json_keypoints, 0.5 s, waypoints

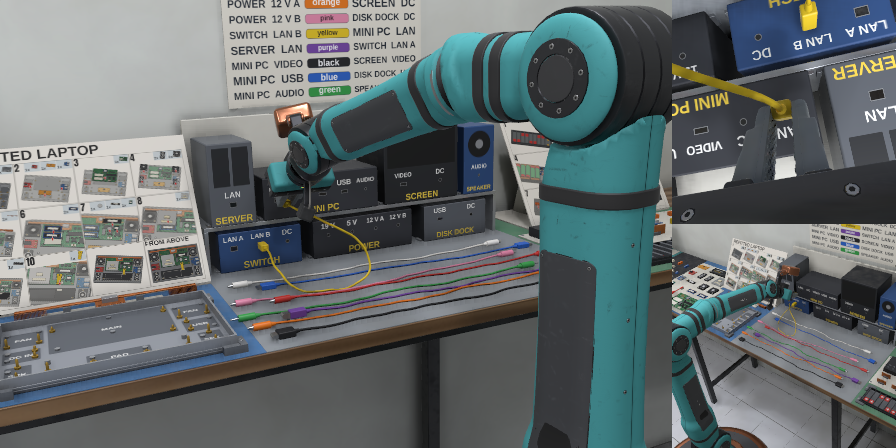R 771 31 147, 83 -4 -56, 5 100 0, 14. Camera -426 499 415, 88 -42 -24, -44 -90 -4
{"arm": {"points": [671.6, 36.1, 214.2, 770.2, 14.3, 147.2, 771.8, 48.0, 147.1]}}

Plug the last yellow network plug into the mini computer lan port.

{"arm": {"points": [686.7, 35.4, 211.4, 785.9, 20.6, 144.6, 786.8, 40.6, 144.6]}}
